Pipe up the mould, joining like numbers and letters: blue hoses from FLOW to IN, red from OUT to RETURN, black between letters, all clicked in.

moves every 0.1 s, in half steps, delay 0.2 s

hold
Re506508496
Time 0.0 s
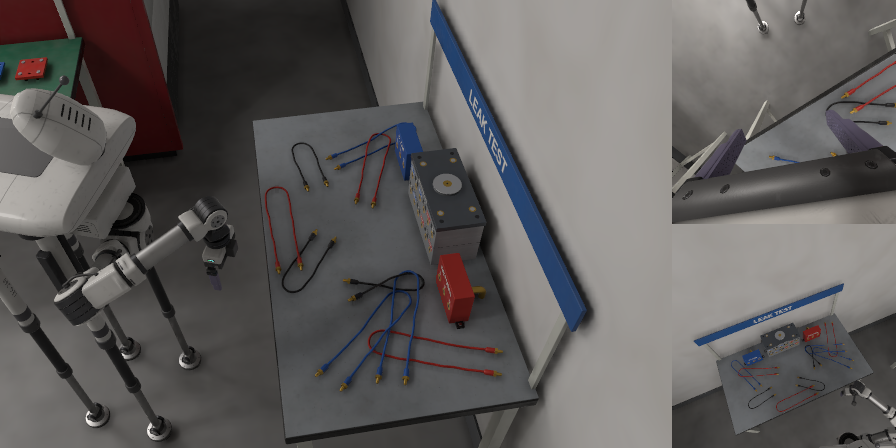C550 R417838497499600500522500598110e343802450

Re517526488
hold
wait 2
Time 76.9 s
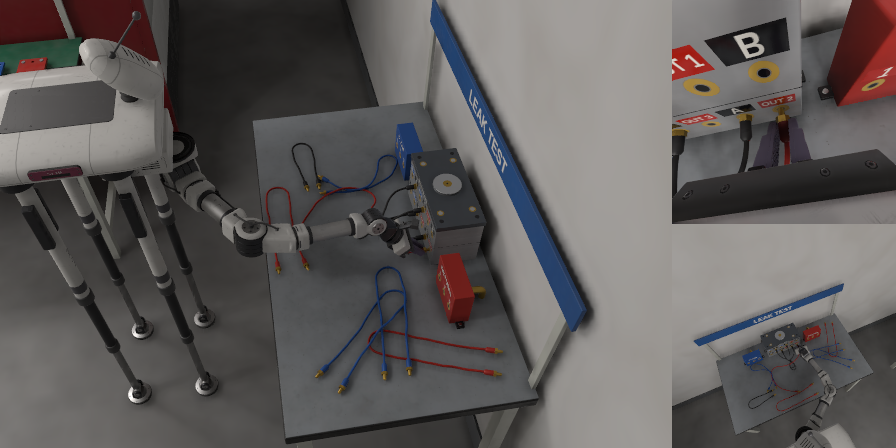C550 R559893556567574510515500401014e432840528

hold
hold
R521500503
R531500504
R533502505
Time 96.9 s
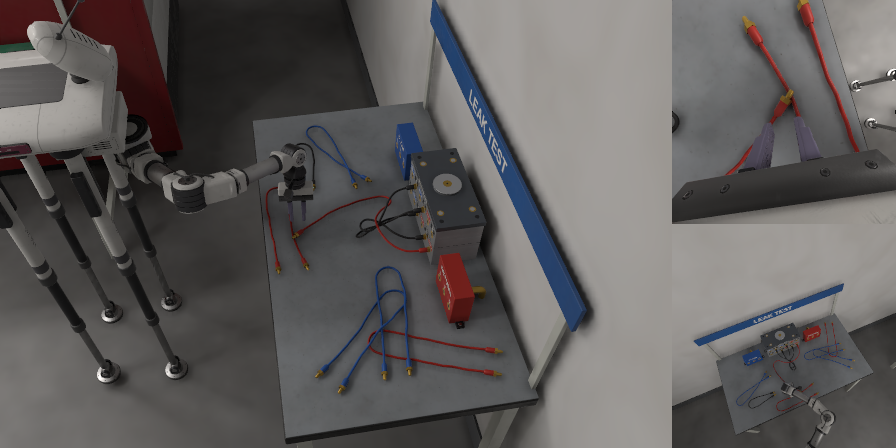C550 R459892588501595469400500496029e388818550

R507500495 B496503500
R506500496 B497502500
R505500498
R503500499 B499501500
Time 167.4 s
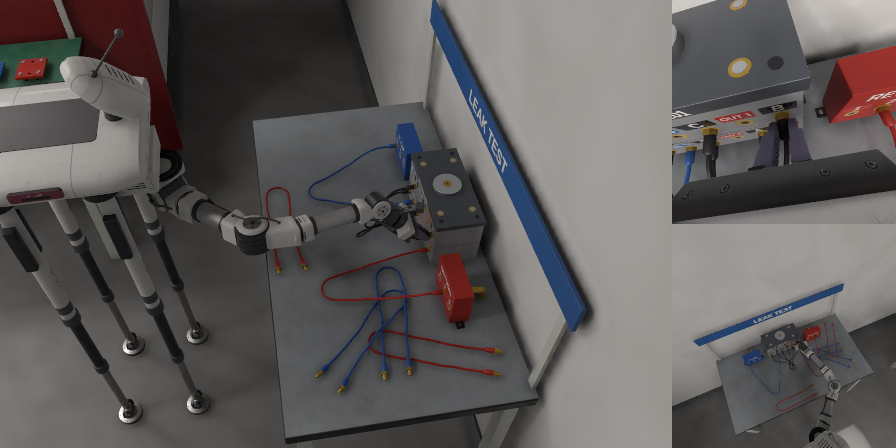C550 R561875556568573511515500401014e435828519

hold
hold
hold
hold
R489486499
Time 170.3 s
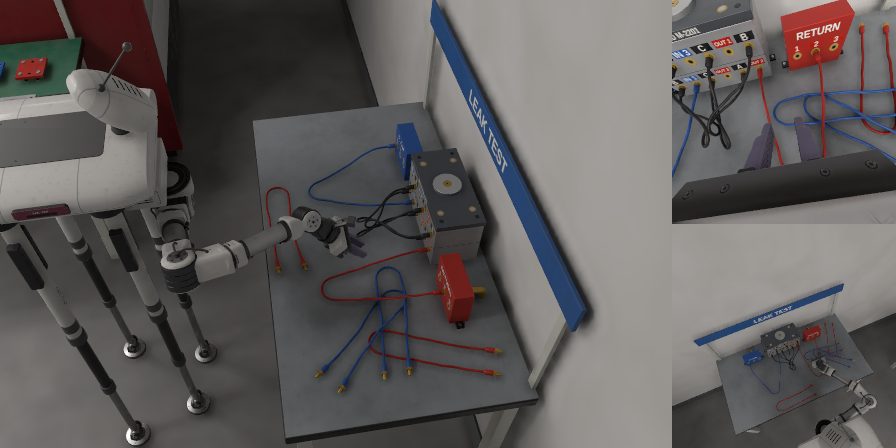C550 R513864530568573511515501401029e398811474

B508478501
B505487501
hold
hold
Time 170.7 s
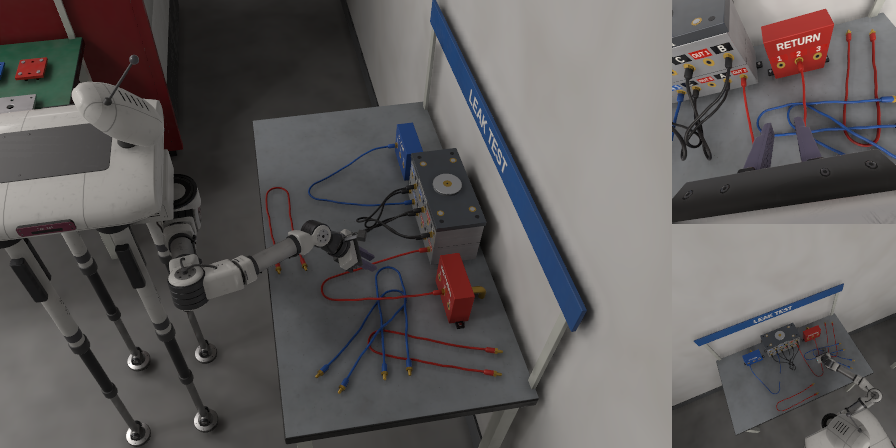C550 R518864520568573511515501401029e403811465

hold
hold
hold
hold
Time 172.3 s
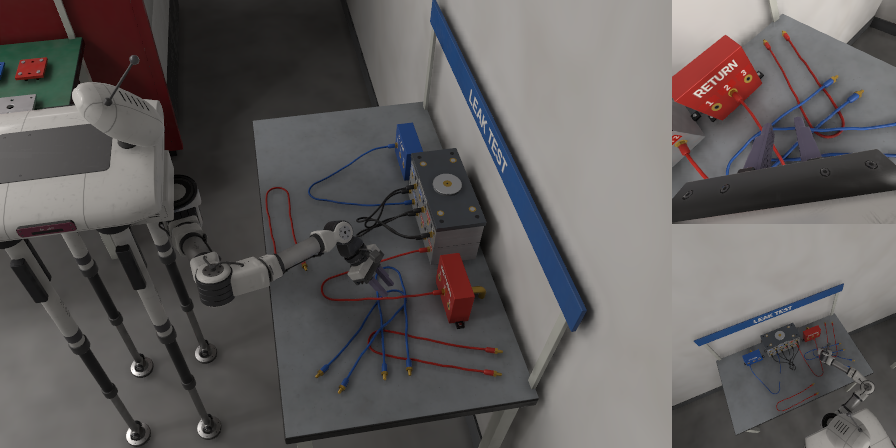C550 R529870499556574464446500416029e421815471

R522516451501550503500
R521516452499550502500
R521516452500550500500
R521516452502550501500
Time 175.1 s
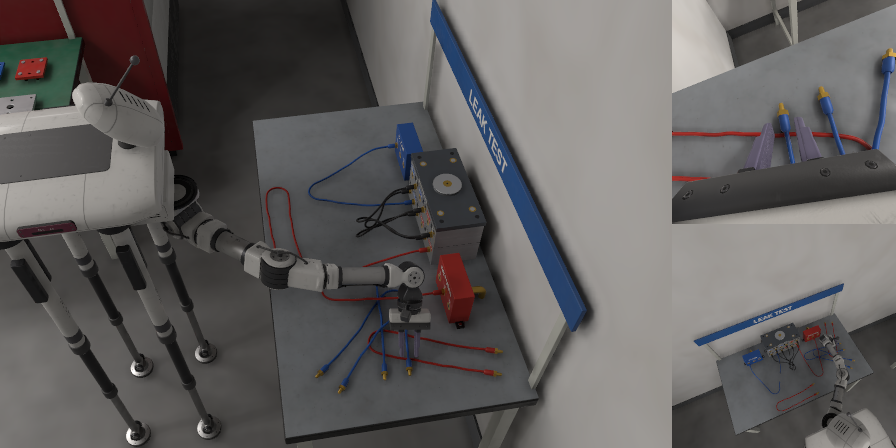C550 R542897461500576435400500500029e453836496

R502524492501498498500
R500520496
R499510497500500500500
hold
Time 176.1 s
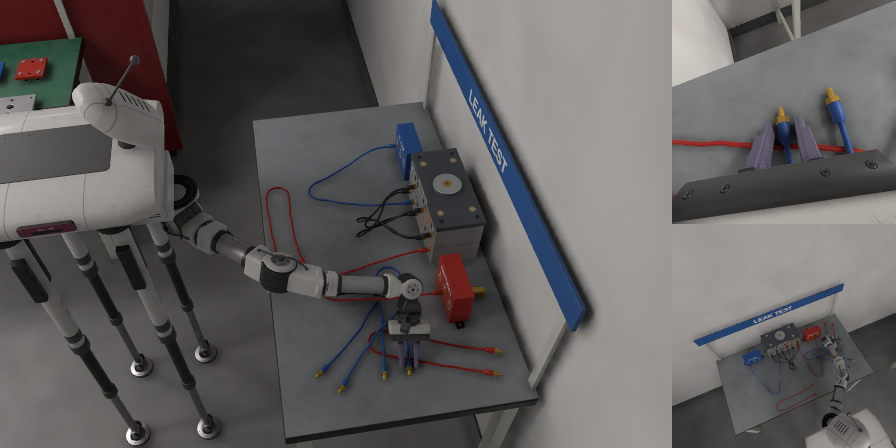C550 R542902459501576435400500499025e453839496

hold
R500500500
R500476504
R500444509
R497410512498496499500
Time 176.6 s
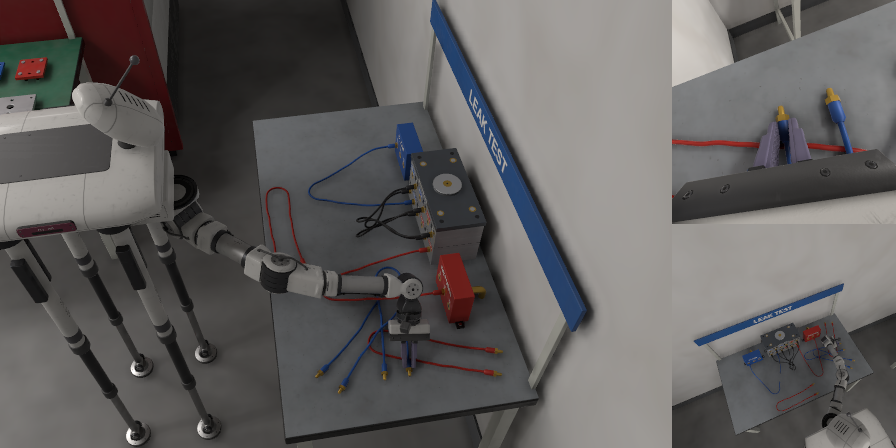C550 R542902459501576435400500499014e453838495

R492392507496490500500
R486380497493482501500
R481374489491478500500
R478370485489476499500
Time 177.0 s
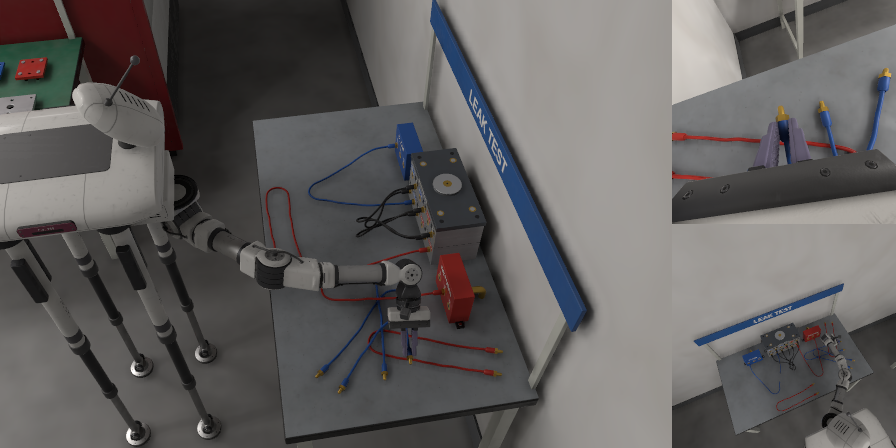C550 R540878460506574433400500491014e447824490

R478370485490474497500
R478372485490474497500e439438470
R480372486490474497500e443470466
R480372486490474497500e448486466
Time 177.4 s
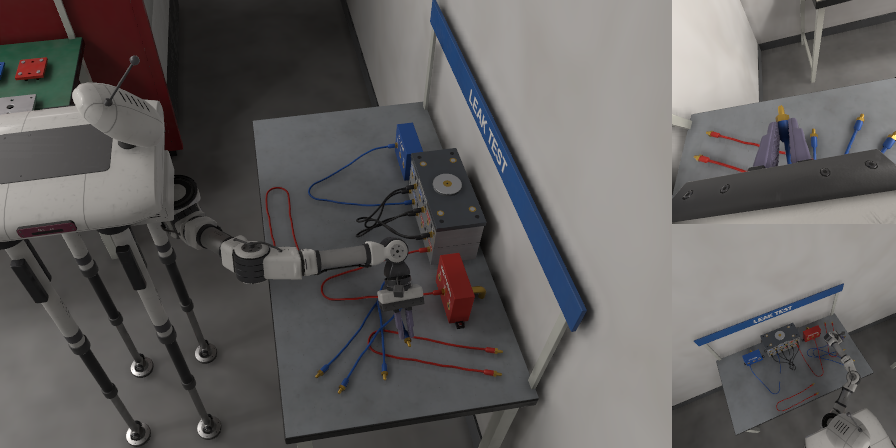C550 R536854457519569430403501475014e434808483

R479372483490474497500e453496468
R479370483489474495500e458498473
R478372485489474495500e458484482
R478372485489474495500e462484486
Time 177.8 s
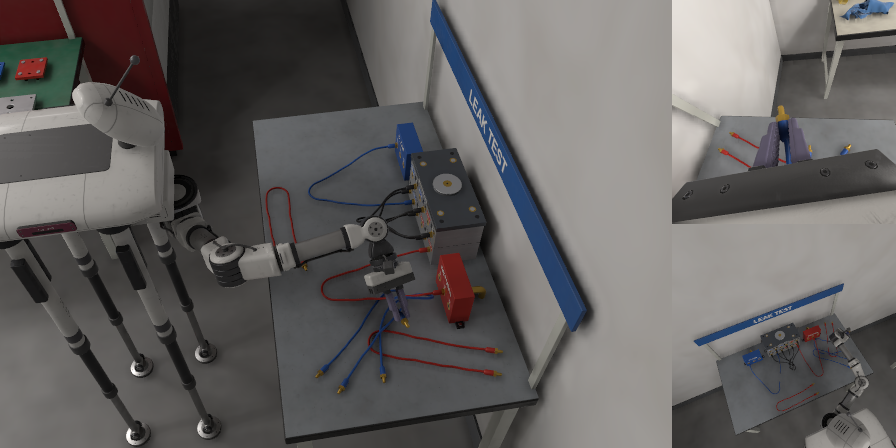C550 R531822454536563431411501454014e424807476

R479374488490474493500e472492489
R482386487492476494500e481494493
R484398488494478495500e483484498
R488422492493484497500
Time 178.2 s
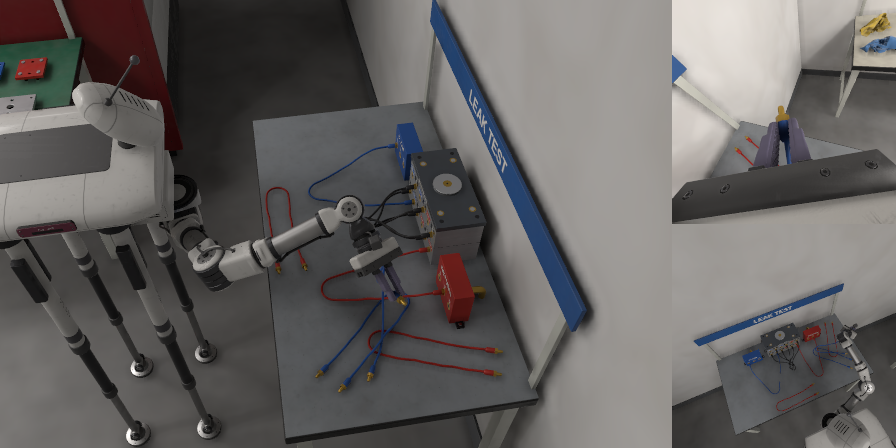C550 R527798451550557435421501439014e417804474

R491448496495490497500
R496476498
hold
hold
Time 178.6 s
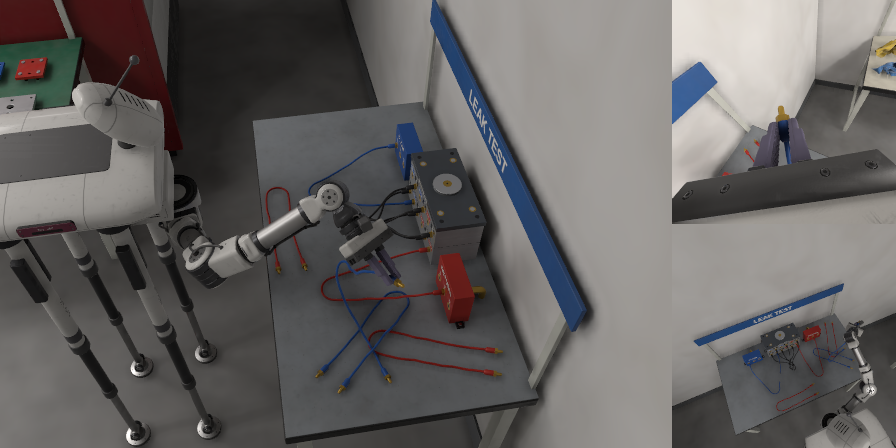C550 R525783450558553438428500431014e415800475

hold
hold
hold
hold
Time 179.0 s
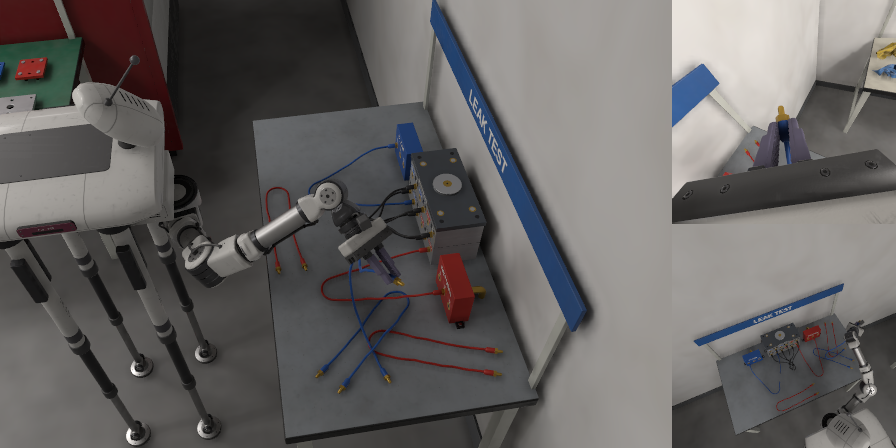C550 R525783450558553438428500431014e415800475

hold
hold
hold
hold
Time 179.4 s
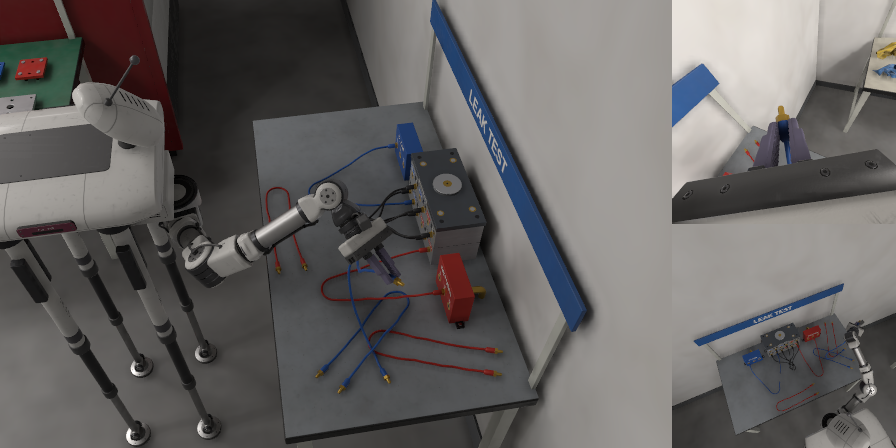C550 R525783450558553438428500431014e415800475

hold
hold
R498486517497494496500e496512494
R497468539493486492500e501522489
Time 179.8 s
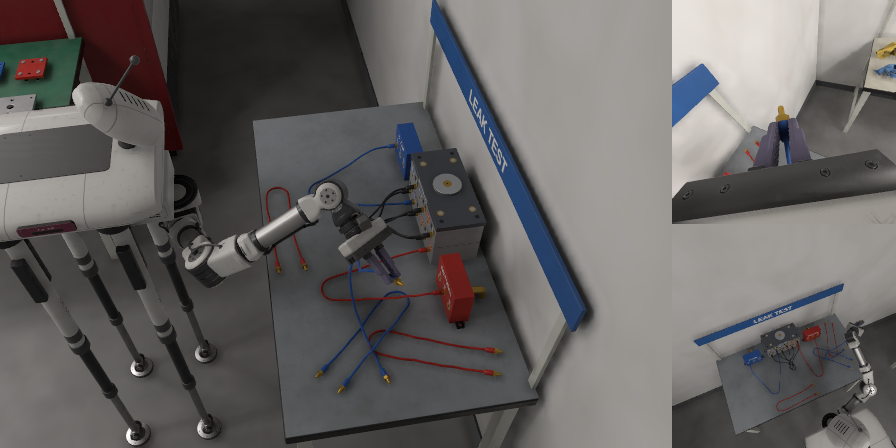C550 R525783450558553438428500431014e415800475

R494448559488480488500
R494434577485474481500
R490420593482468478500
R490414604483466476500
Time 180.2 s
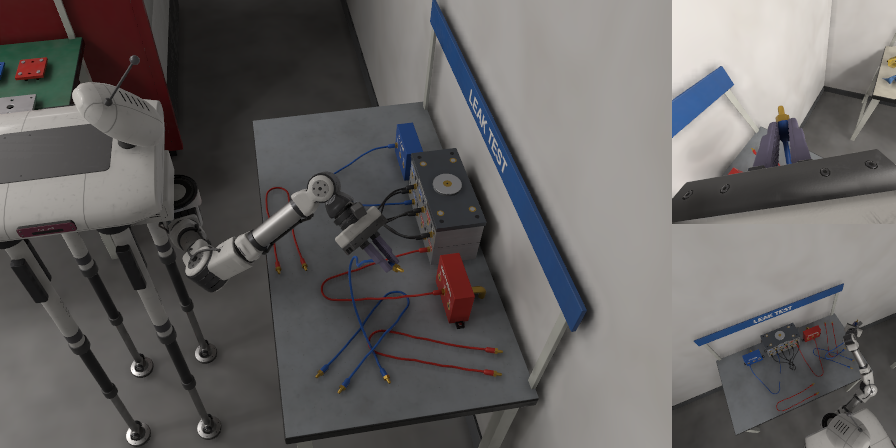C550 R524773462571542444438500421014e413802472

R488414607486464473500
R489418610486464473500
R486430616489466477500
R484446625494468481500
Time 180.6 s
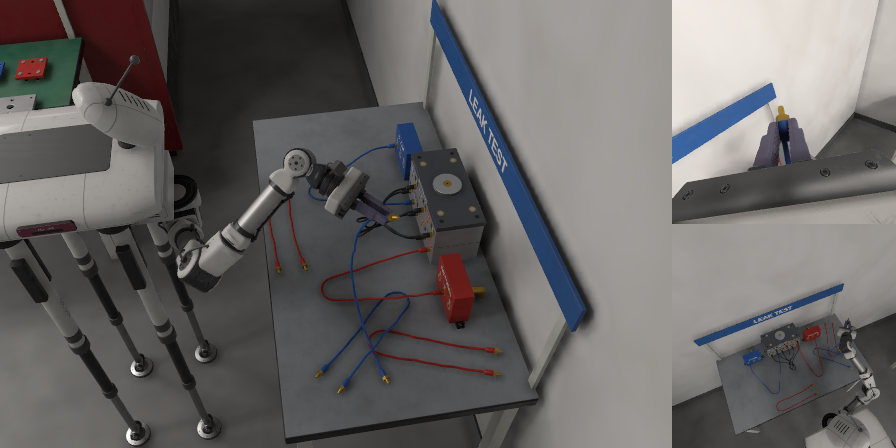C550 R522756482588523459458500409014e410802472

R481470631495472487500
R481488631497474492500
R478502632500476496500
R478510632501476498500
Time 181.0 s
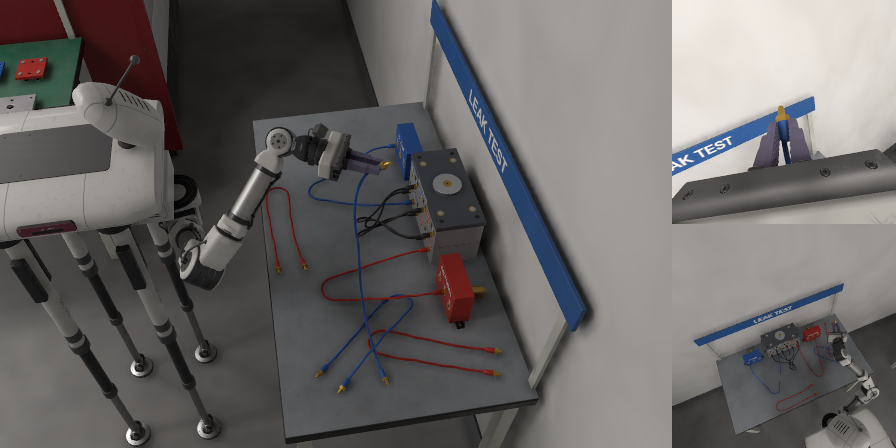C550 R517747509597510479479499402014e413801473

R478512632502478501500
R478512632501478503500e559502533
R477512634499478502500e566504539
R480514633500478500500e560498542
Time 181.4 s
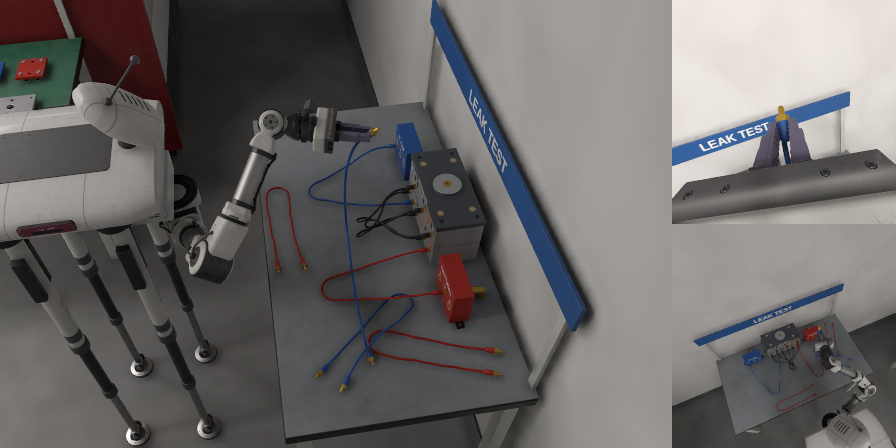C550 R512748538600509496496500400014e422799479

R477512631500478500500e566502552
R476512633500478500500e565500558
R477512634500478500500e570504567
R477514631500478500500e565502572
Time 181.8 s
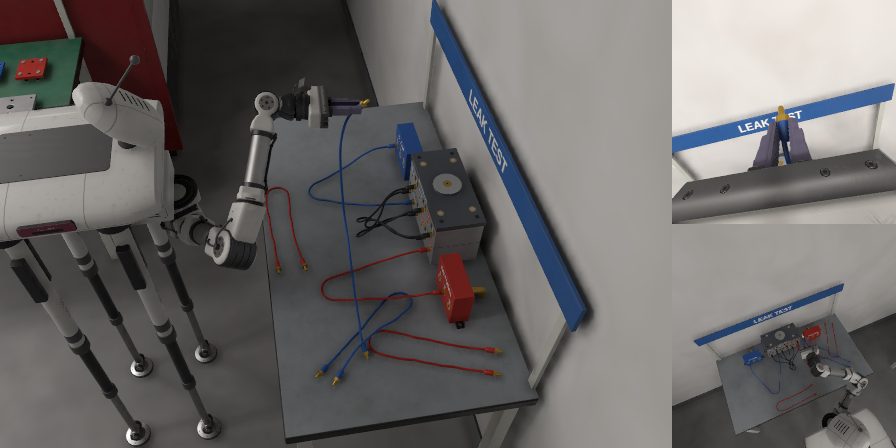C550 R507751567599509513513500401014e435799490

R477526629500482504500e561502576
R480538624498486508500e561506585
R484558616496490513500e549502582
R488576607495494520500e533494574
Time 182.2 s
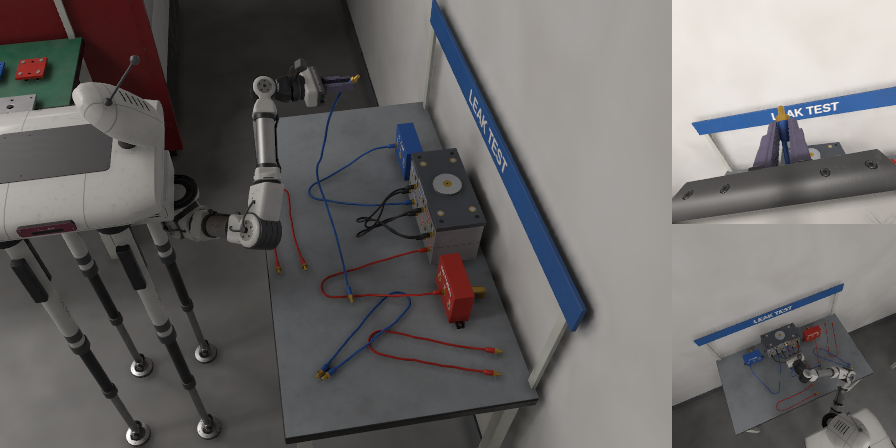C550 R502756595596511527527500404014e449800507

R490590595493500523500e525490572
R491598587491502527500e524496574
R493604583493504528500
R493606583493504528500
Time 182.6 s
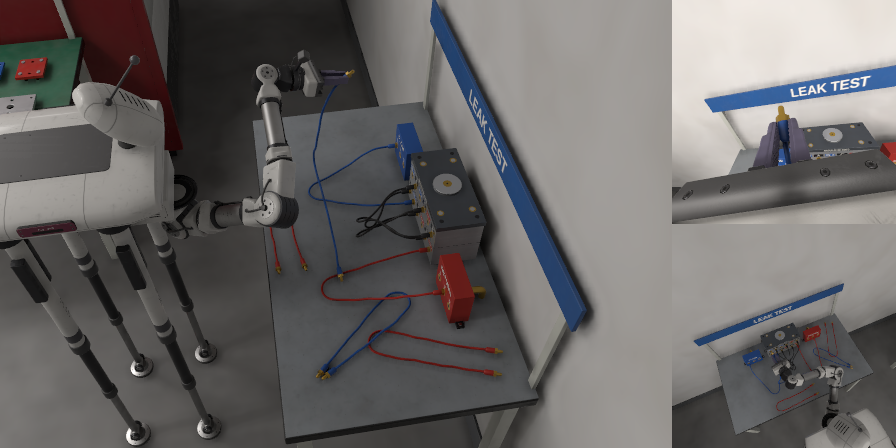C550 R499773618592526528529500404014e456799523

R491604582492504530500
R492604581492506530500
R497608574494506526500
R505614567495504524500
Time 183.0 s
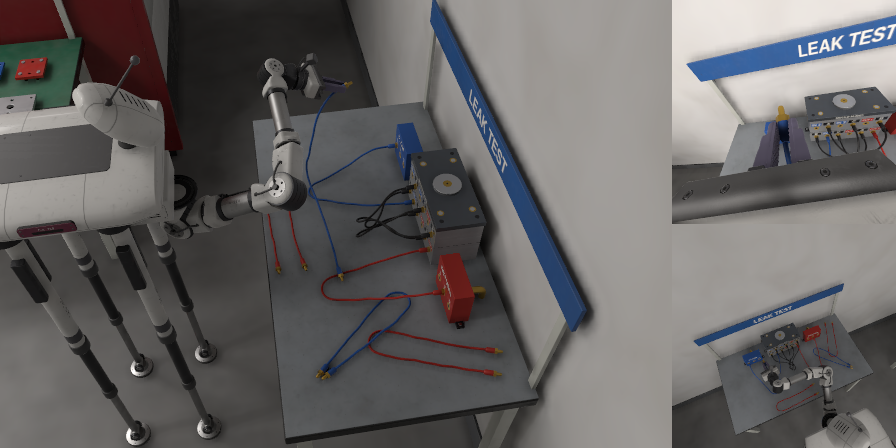C550 R497796636585547523526500403014e460801541

R516618554495504520500
R524620543497504514500
R533620529499504511500e516548521
R540620519499504506500
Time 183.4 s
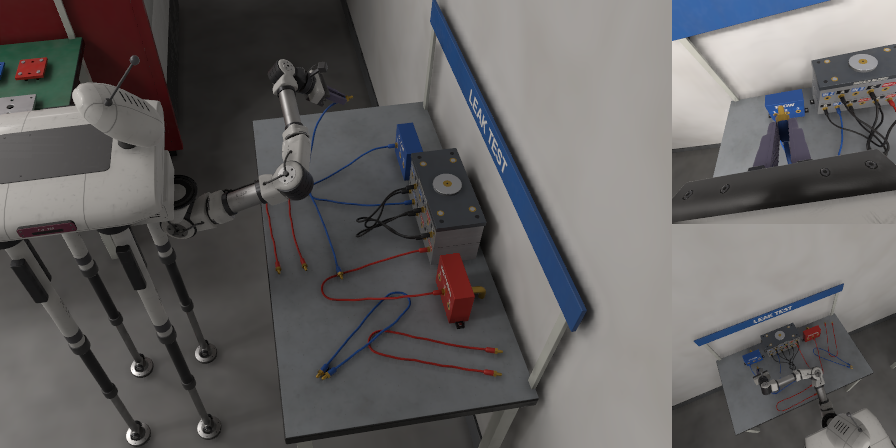C550 R499821649577561517522500402014e464810553

R543620516500504504500
R543622516499502506500
R544622515499504506500
R544618515500504504500
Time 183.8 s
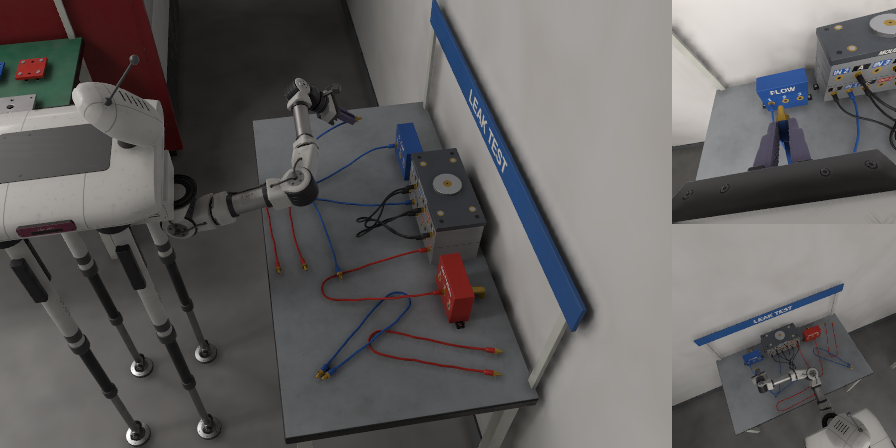C550 R508848654575565514519500402014e467822556

R547608514
R552596512499502502500
R555580511
R556564512501500503500
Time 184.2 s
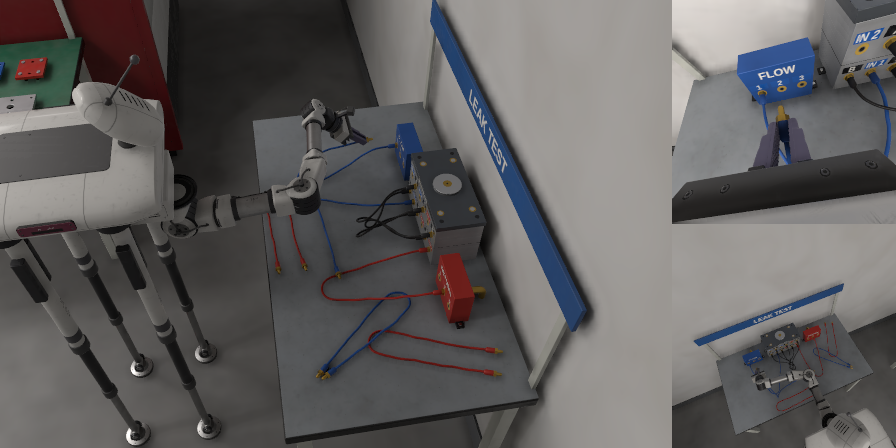C550 R518873657573567512516500401014e468835560

R557550510
R555542506500500500500
R548534506
R539524506
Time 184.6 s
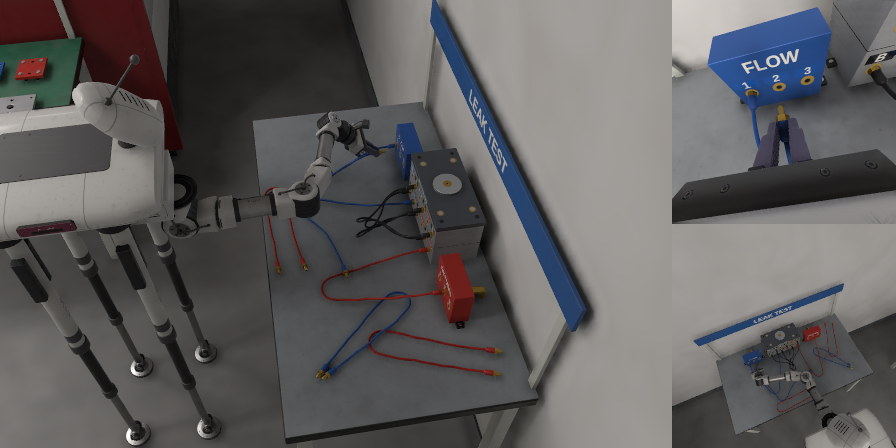C550 R530887659572569512516500401014e468842565

R521512503
R507502499
R500498500
hold
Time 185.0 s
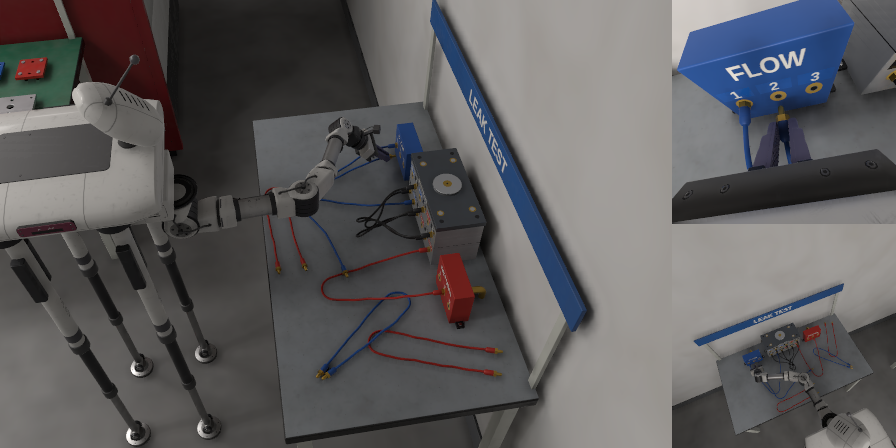C550 R537892660572568512516500401014e467844567

hold
hold
R500498500
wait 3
R510498503
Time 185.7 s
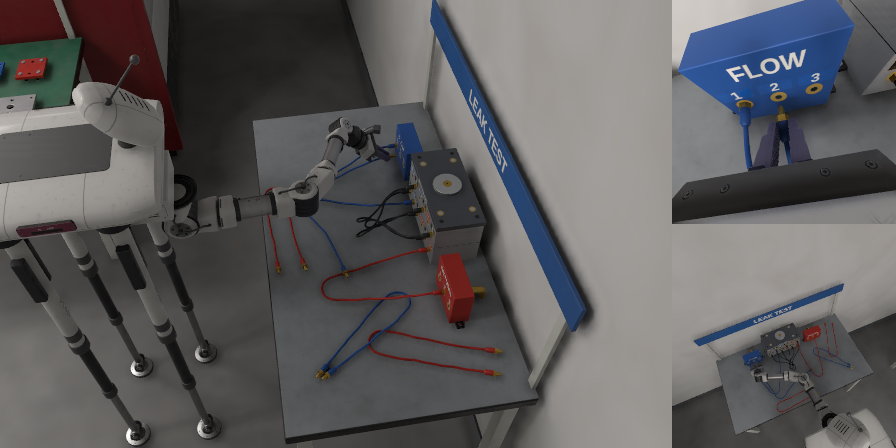C550 R537891660572568512516500401014e467844567

R520498505
R520498505
R516500503
R515500501
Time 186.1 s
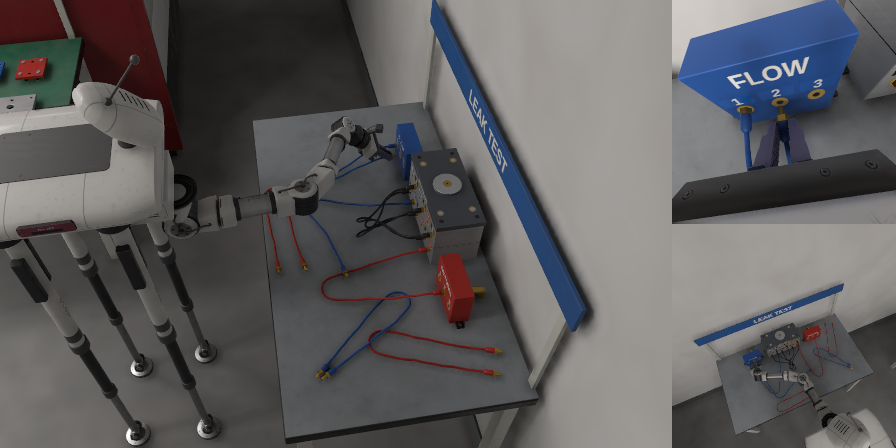C550 R540891661572568512516500401014e466844569

R513500500
hold
hold
R516500503
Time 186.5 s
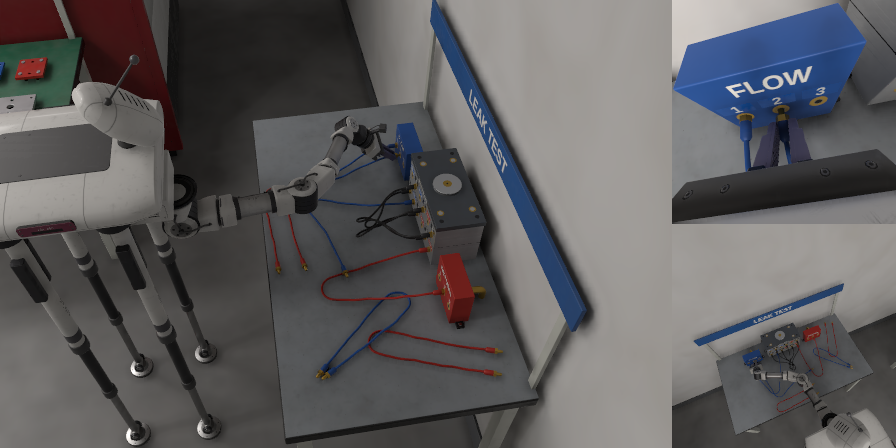C550 R542891661572569511516500401014e466844571

R529500505
R531500504
R536500504
R533502505
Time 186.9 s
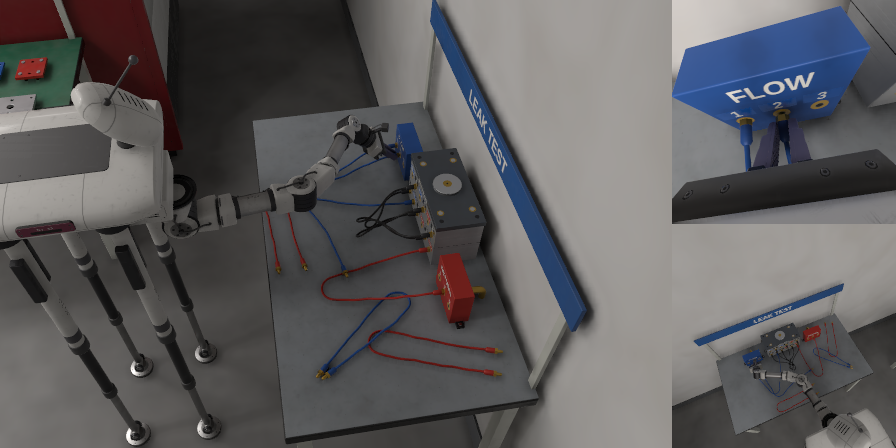C550 R543891662570570511515500401014e465844573

R525502503
R516502503
R506502501
R500502500
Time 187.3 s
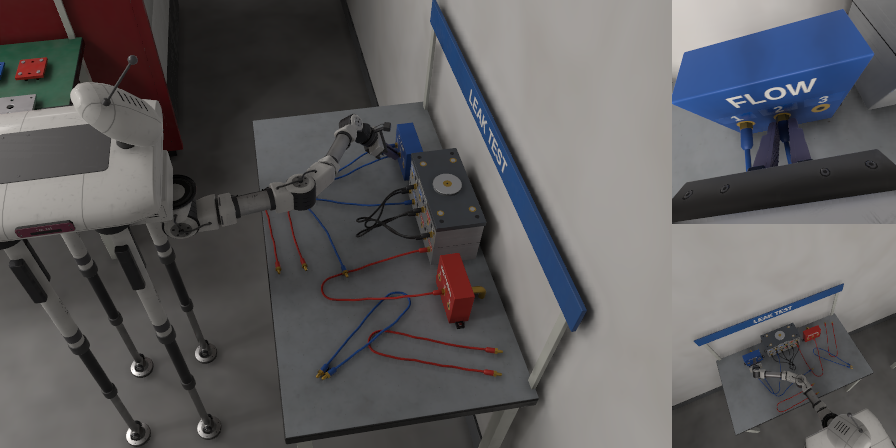C550 R544891662570570511515500401014e465844574

R498502499
hold
hold
R498502499501500498515
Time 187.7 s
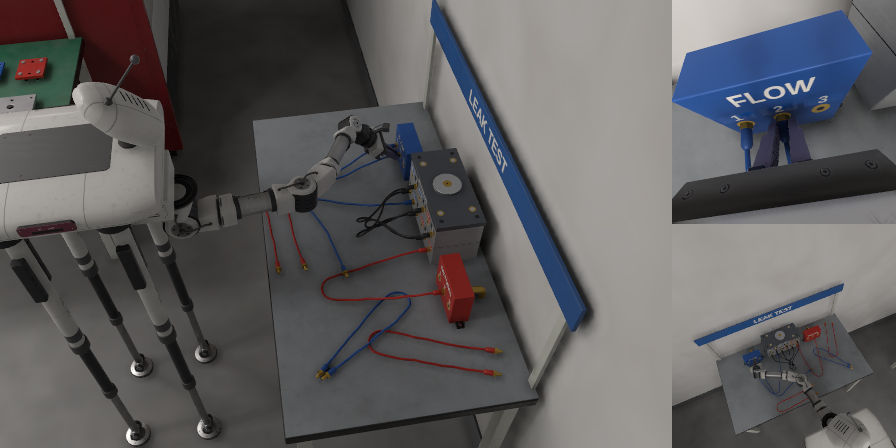C550 R544891662572569512516501401014e466844572

hold
hold
hold
R498496499
R489476499
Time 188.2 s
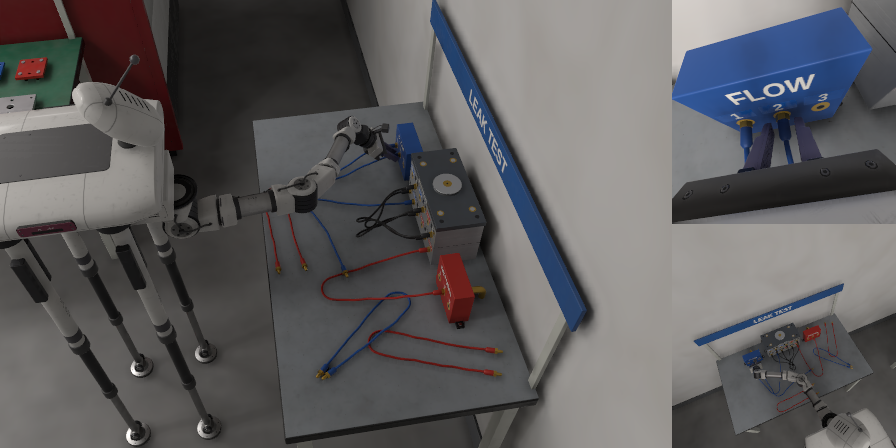C550 R544891662572568512516501401029e466844572

R479450497
R464426491500502500500
R451416483500504500500
R441424456499516502500
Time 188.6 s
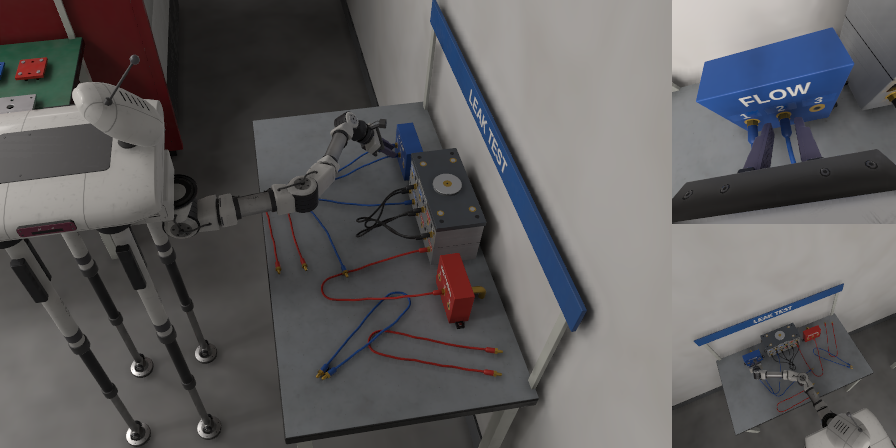C550 R539881661572568512515501401029e467839568

R438444426498530504500
R441476396500542504500
R448504379500550504500
R449516371500554504500e503488444
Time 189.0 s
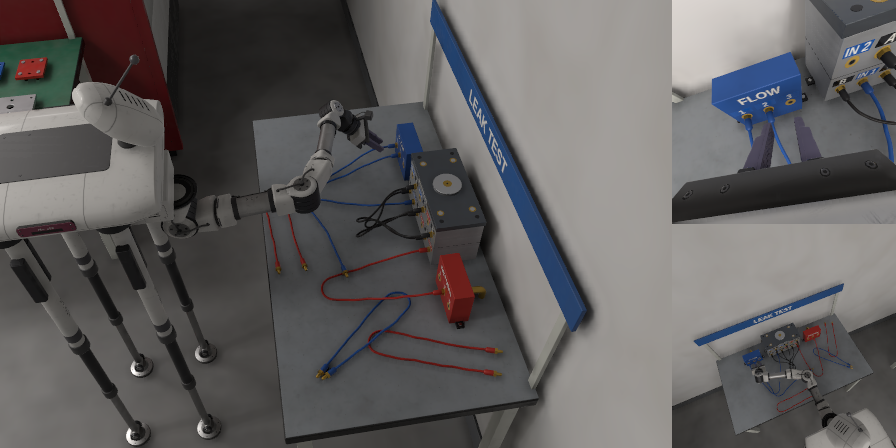C550 R526869646572569498496501400029e468832558

R449516371499554506500e497456443
R447516370500554504500e490426448
R445516371502556505500e482416449
R445518371502556505500e480426450
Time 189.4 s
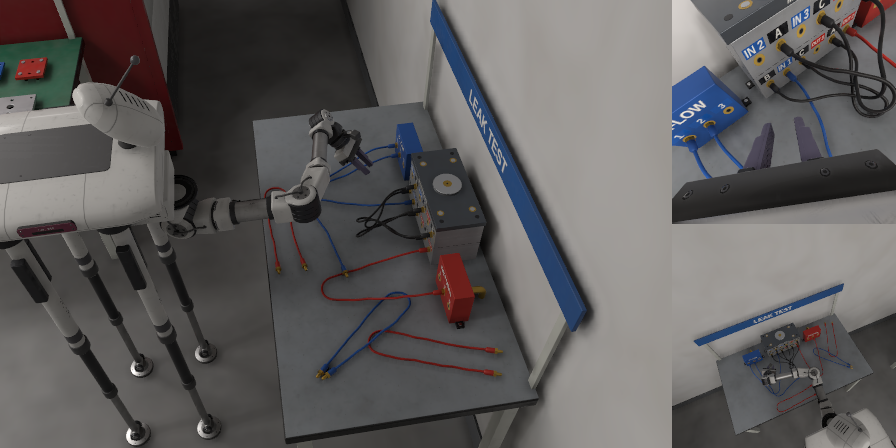C550 R516872618564571471458501409029e468823545

R445518371502556505500e481452447
R444516373502556505500e485480435
R444516373502556505500e479474434
R445516375505556504500e475474432
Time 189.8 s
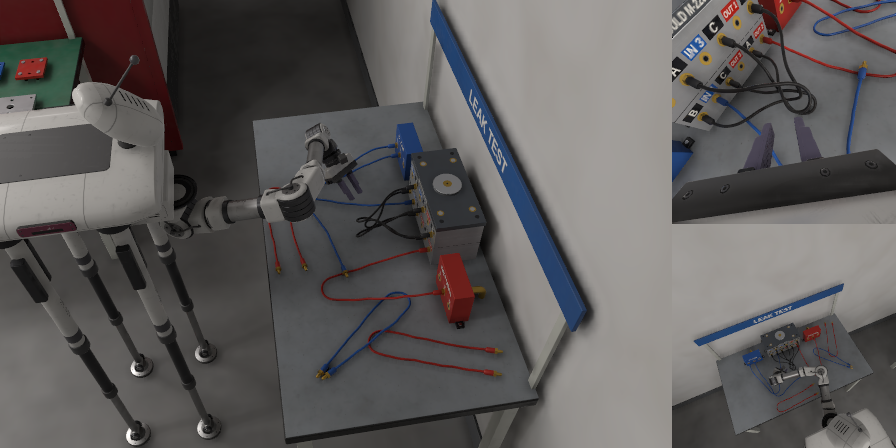C550 R504876591546573450426501433029e464812532

R445518380505554504500
R456526394503546504500
R469536414501536503500
R482540440501522503500
